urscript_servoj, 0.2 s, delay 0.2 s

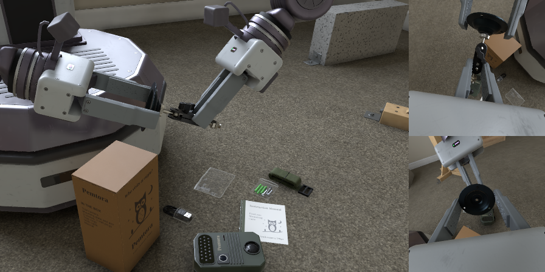R joints 43 33 -97 98 11 -4 -139, 446 82 330, 36 88 -31, 93 -36 7, 69. L joints 51 46 -73 86 -53 12 -172, 470 136 304, -2 -68 -73, -93 29 -25, 19. Torso joints 263. Camera 873 -87 580, -72 43 -54, 49 87 5
servoj([0.7430, 0.5694, -1.6999, 1.7179, 0.1871, -0.0667, -2.4206]) # right
rq_move(86) # right
servoj([0.8874, 0.8025, -1.2750, 1.5055, -0.9333, 0.2182, -3.0100]) # left
rq_move(209) # left
set_torso([0.263])

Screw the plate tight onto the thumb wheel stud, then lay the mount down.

servoj([0.7057, 0.5737, -1.6355, 1.7185, 0.1397, -0.0633, -2.1446]) # right
rq_move(101) # right
servoj([0.8870, 0.8036, -1.2742, 1.5058, -0.9322, 0.2192, -3.0099]) # left
rq_move(235) # left
